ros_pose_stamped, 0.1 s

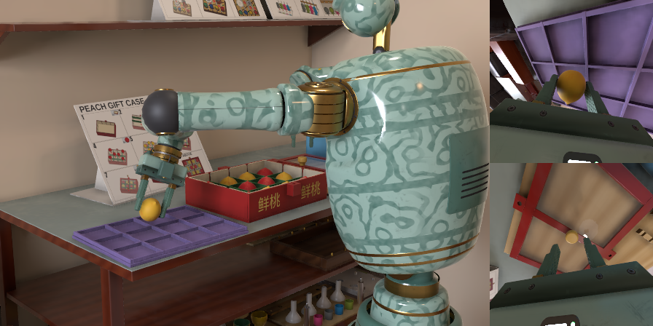R 626 -332 98, 0 0 -100, -71 -70 0, 46. L 468 405 63, -11 47 -88, -41 -83 -39, 51. Base. Camera -762 1310 523, 69 -69 -22, -70 -71 0
right_pose: {position: {x: 0.6262, y: -0.3320, z: 0.0978}, orientation: {x: -0.922, y: 0.388, z: -0.001, w: 0.000}}
right_gripper: {position: 0.0460}
left_pose: {position: {x: 0.4682, y: 0.4046, z: 0.0627}, orientation: {x: -0.950, y: 0.191, z: 0.101, w: 0.225}}
left_gripper: {position: 0.0508}
base: {forward: 0.0000, left: 0.0000, turn_left: 0.000}

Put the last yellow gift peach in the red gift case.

right_pose: {position: {x: 0.6261, y: -0.3320, z: 0.0979}, orientation: {x: -0.922, y: 0.388, z: -0.001, w: 0.000}}
left_pose: {position: {x: 0.4634, y: 0.4090, z: 0.0637}, orientation: {x: -0.927, y: 0.243, z: 0.166, w: 0.231}}
left_gripper: {position: 0.0479}
base: {forward: -0.0001, left: 0.0000, turn_left: 0.000}
